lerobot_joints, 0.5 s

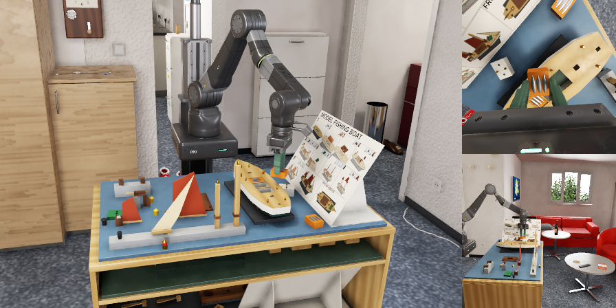R joints -20 50 68 0 61 -33, 640 137 154, 0 0 -100, 79 -61 0, 35. Torso joints 480. Base. Camera 1912 -375 713, -90 24 -35, 25 97 3
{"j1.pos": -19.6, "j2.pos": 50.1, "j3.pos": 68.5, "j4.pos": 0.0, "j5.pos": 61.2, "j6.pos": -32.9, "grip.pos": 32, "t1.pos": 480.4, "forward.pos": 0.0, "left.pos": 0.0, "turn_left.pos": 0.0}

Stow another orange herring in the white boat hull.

{"j1.pos": -15.6, "j2.pos": 48.6, "j3.pos": 74.1, "j4.pos": -0.4, "j5.pos": 57.4, "j6.pos": -73.9, "grip.pos": 23, "t1.pos": 480.4, "forward.pos": 0.0, "left.pos": 0.1, "turn_left.pos": 0.0}
